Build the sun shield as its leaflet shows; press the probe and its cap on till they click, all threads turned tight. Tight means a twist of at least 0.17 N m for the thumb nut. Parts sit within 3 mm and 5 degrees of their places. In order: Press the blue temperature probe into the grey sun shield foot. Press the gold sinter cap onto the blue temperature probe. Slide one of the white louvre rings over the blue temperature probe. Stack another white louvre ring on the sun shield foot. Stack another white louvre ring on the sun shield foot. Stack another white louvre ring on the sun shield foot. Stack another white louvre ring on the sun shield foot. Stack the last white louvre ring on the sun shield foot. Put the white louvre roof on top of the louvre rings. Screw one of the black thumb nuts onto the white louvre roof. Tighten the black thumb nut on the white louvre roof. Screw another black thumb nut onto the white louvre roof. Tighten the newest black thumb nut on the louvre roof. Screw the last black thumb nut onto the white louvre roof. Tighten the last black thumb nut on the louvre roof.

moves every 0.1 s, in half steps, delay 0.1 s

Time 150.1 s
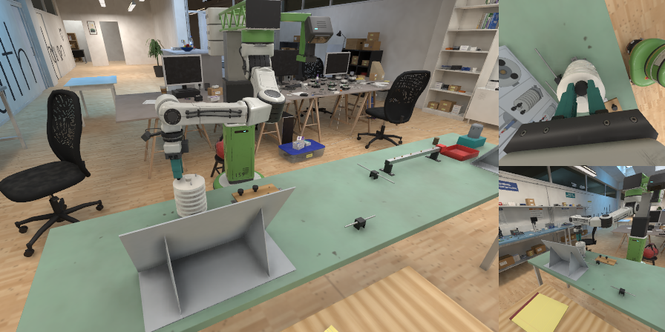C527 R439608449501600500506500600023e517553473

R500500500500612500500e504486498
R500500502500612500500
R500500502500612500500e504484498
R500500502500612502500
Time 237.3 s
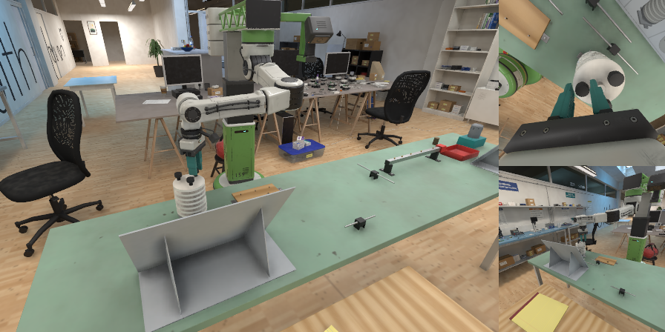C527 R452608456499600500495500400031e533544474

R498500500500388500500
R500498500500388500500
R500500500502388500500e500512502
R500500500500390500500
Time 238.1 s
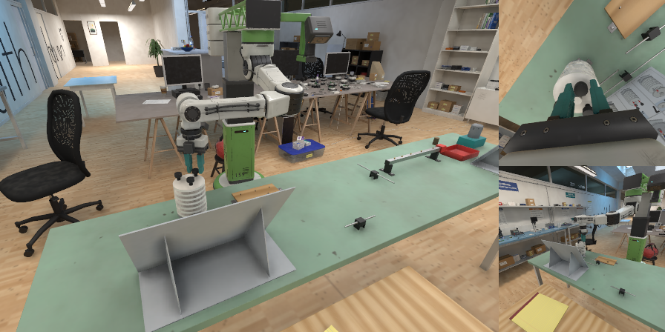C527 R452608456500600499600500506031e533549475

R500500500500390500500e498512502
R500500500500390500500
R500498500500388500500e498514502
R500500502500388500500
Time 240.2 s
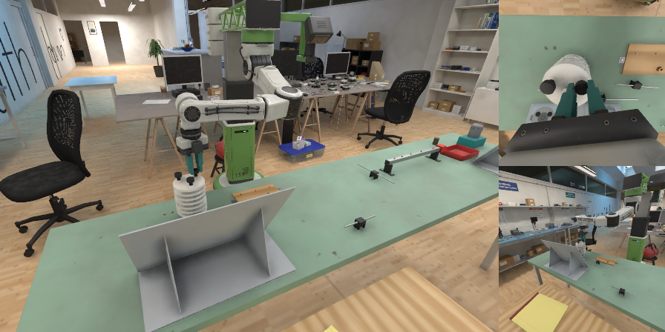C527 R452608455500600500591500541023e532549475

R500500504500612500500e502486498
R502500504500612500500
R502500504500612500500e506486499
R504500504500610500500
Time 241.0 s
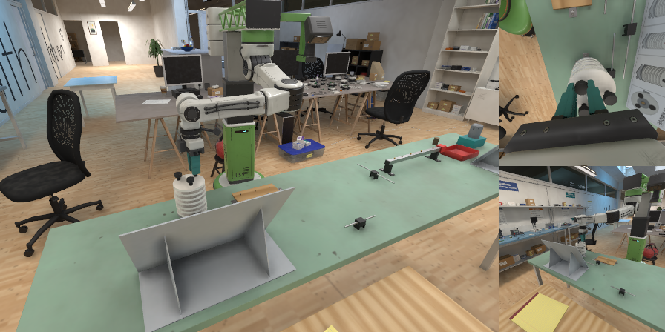C527 R452608456499600500532500405023e533545474

R506500501500612498500
R506500501500610498500e498490498
R506500501500610498500
R506500499500612498500e500484498
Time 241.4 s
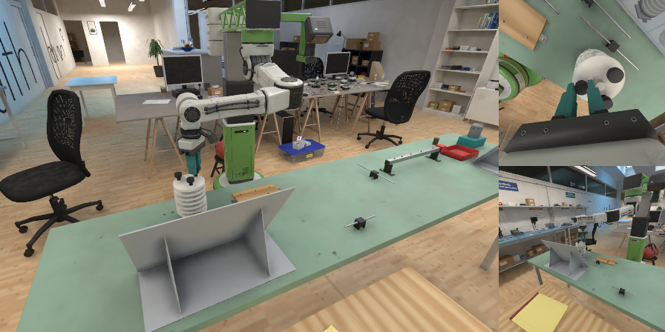C527 R452608456499600501451500413023e533543474

R506500499500612498500
R506500499498612498500
R506500497498610500500e502492500
R506500497498610500500
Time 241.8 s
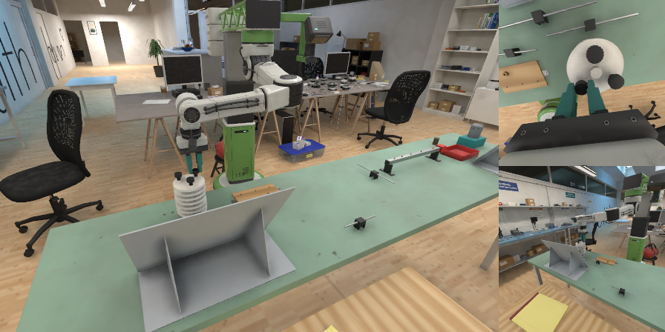C527 R452608456500600501402500479023e532541473

R504500498498612500500
R504498498498612500500e502492500
R504498498498610500500
R502498498500604500510e502492500
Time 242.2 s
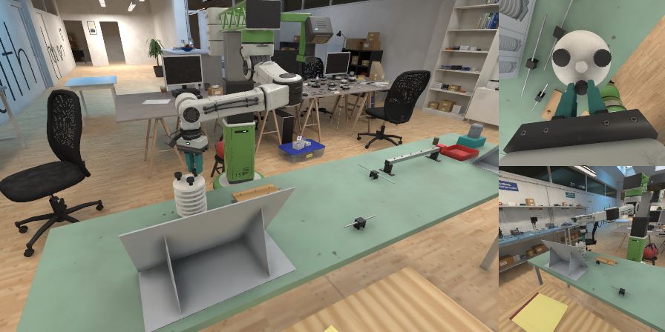C527 R452608456501600501419500558023e532539473

R502498498500566500508
hold
hold
hold
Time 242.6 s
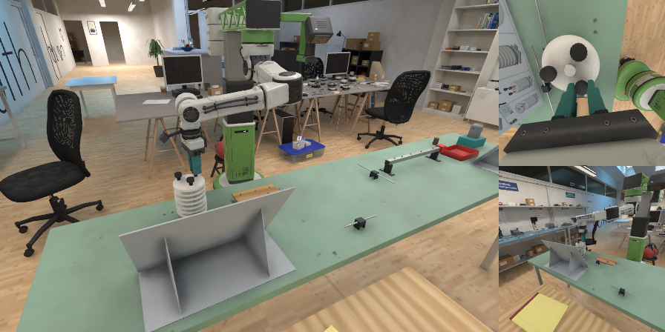C527 R452608456501600501447500585024e532539473

hold
R500500500500492500500
R500500500500456500500e500500500
R500500500500416500500
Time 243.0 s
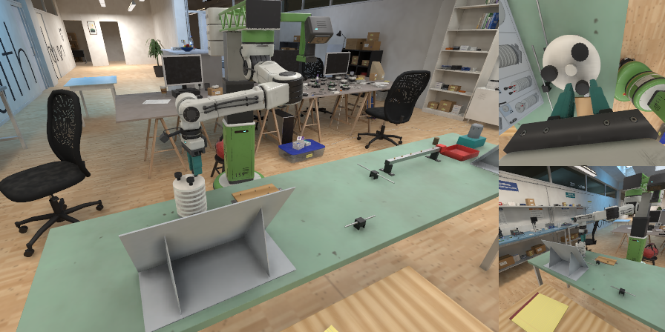C527 R453608456501600501442500581031e532539473

R500498502500396500500e504506502
R500500502500392500500
R498500500500392500500e500500500
R498500500500392500500
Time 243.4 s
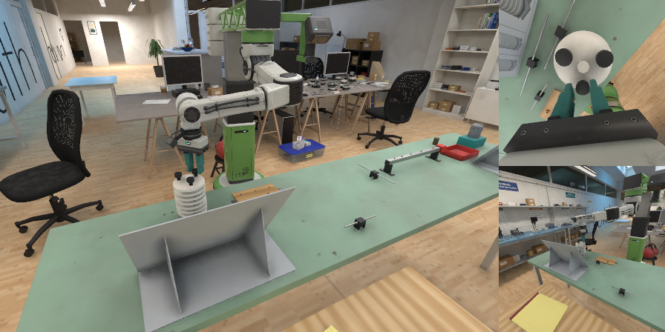C527 R452608456500600501402500518031e532540473

R500498500500392498500
R502498502500392498500
R500500500500394500500e504504502
R500500500500394500500
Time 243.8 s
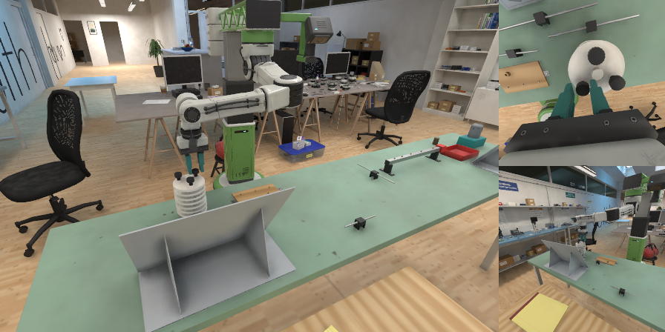C527 R452608456500600501419500441031e533542474

R500498500500392500500
R498500500500392500500e498506500
R500500500500392500500
R500500500500392498500
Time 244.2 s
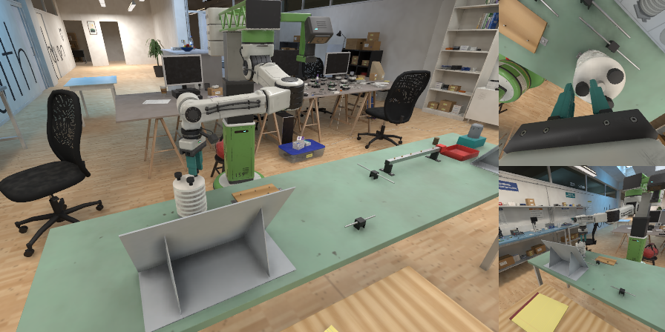C527 R452608456499600500487500401031e533543474

R500500502500392500500e496510500
R498498500500394500500
R500498500500394500500e498504500
R500500500500400500469
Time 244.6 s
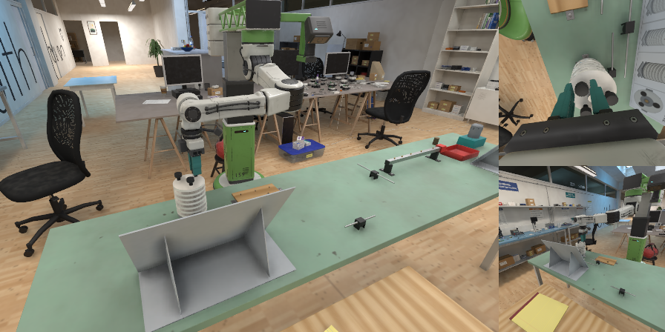C527 R452608456499600500562500422031e533545474

R500500500500436500500
hold
hold
hold
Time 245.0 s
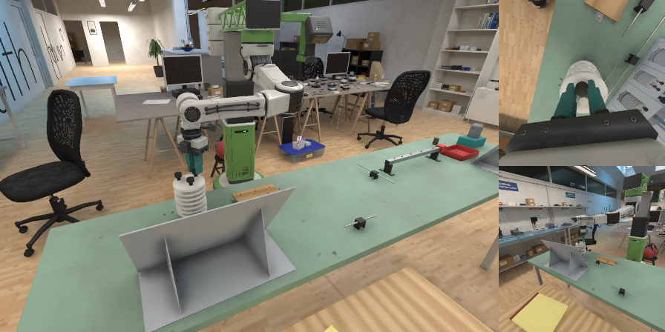C527 R452608456499600500587500451024e533547474

hold
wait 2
R502498500500542500500
R502498500500584500500e500488498
R502498500500600500500
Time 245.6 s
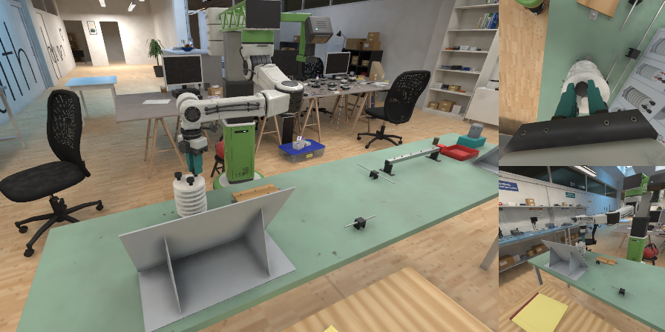C527 R452608456499600500569500427023e533546474

R502498500500602500500
R502498500500604500500e500486498
R502498500500604500500
R502498500500602500500
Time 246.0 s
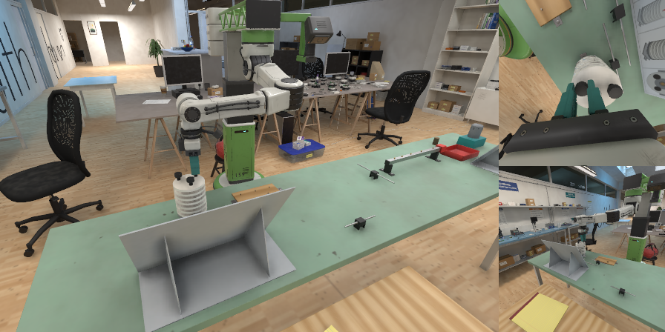C527 R452608456499600500500500400023e533544474

R502498500500602500500e498490498
R500498502500604500500
R502498502500604500500e498488498
R502498502500602500500
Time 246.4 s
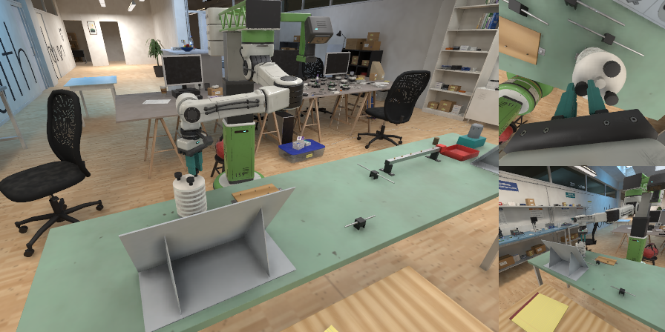C527 R452608456500600501431500427023e532542474

R502498502500602500500
R502498502500604500500e502494500
R502498502500604500500
R502498502500604500500e504486500
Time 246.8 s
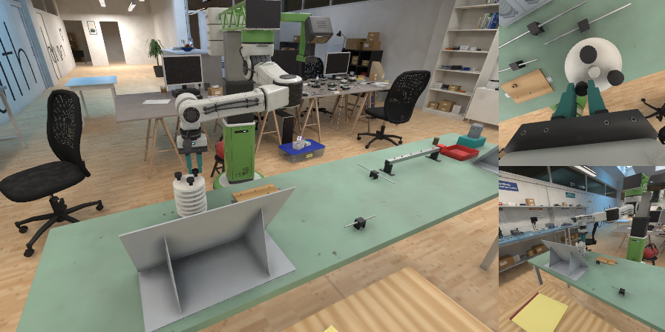C527 R452608455500600501400500494023e532541473

R502498502500606500500
R504498502500606500500
R504498502500598500500e502492500
R504498502500562500500
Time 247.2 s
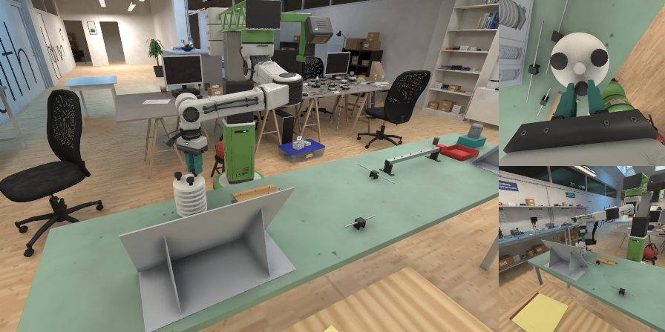C527 R452608456500600500422500563024e532539473

R504498500500524498500
R502498500500508498500
hold
hold
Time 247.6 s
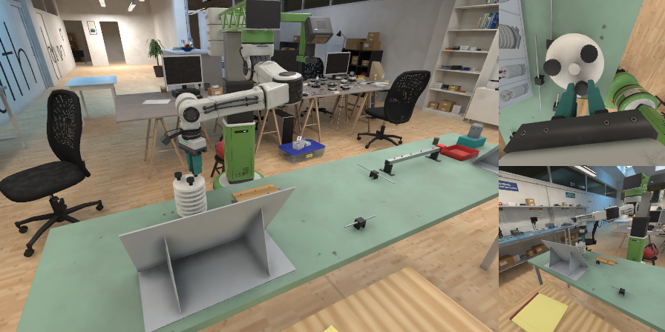C527 R452608456500600501429500570023e532539473

R502498500500502500511
hold
hold
hold
hold
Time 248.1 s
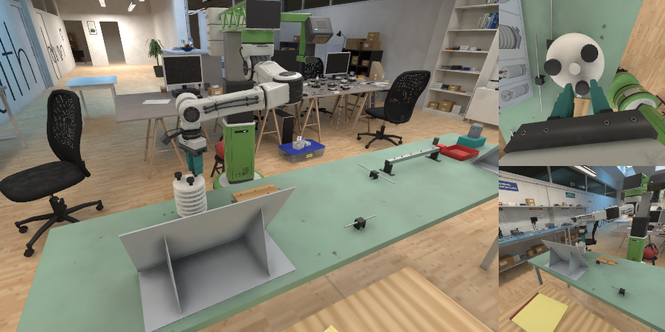C527 R452608456500600500429500570034e532539473

hold
R500482502
R502460504500500500526
R510440515
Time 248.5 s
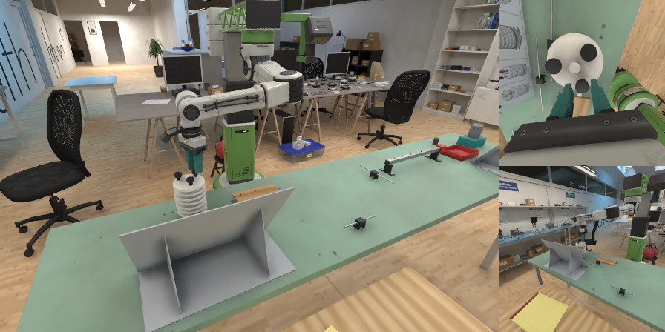C527 R452604456500600500429500571034e533537473

R518428532
R526430551
R531442561e540460514
R528456555e532464512
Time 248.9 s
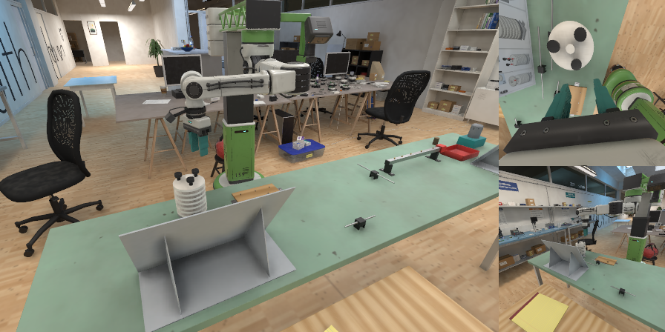C527 R458590466500600500429500571053e540529475

R521468540
R510484521
R503496508
hold
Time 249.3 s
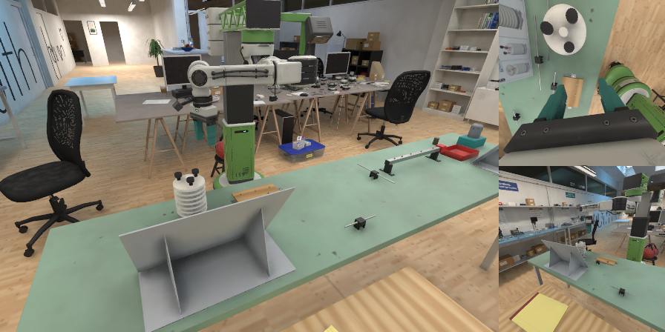C527 R461586471500600500429500571060e543526477

hold
hold
hold
hold
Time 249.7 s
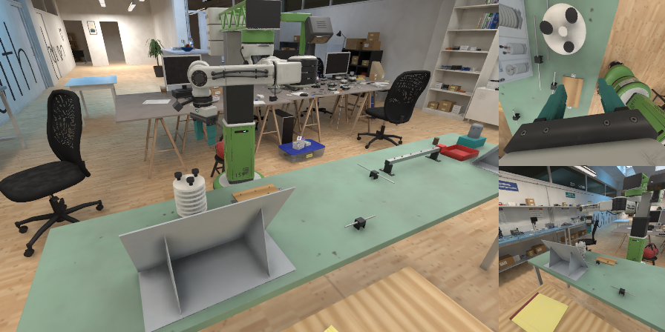C527 R461586471500600501429500571060e543526477

hold
hold
hold
hold
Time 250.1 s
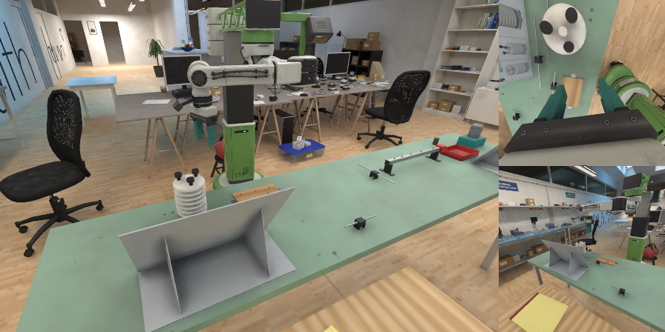C527 R461586471500600501429500571060e543526477

done
